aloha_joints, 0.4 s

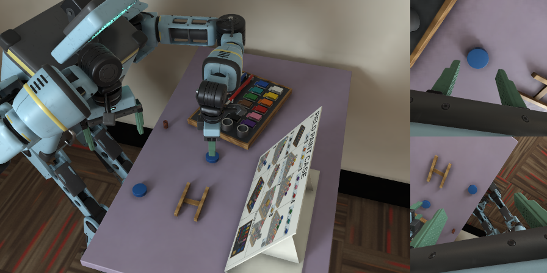R joints 155 44 -84 107 -56 109 -78, 404 -201 325, 0 0 -100, -52 -85 0, 110. L joints 124 30 -92 105 -87 89 -75, 485 105 68, 0 1 -100, 50 -87 -1, 59. Torso joints 356. Base. Camera 978 -692 1060, -38 59 -71, 84 54 -1
[2.161, 0.518, -1.612, 1.825, -1.527, 1.560, -1.314, 0.53, 2.705, 0.767, -1.472, 1.875, -0.978, 1.904, -1.361, 1.00, 0.356, 0.000, 0.000, 0.000]

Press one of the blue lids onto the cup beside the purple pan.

[2.101, 0.530, -1.644, 1.840, -1.598, 1.506, -1.307, 0.53, 2.705, 0.767, -1.472, 1.876, -0.977, 1.904, -1.360, 1.00, 0.356, 0.000, 0.000, 0.000]
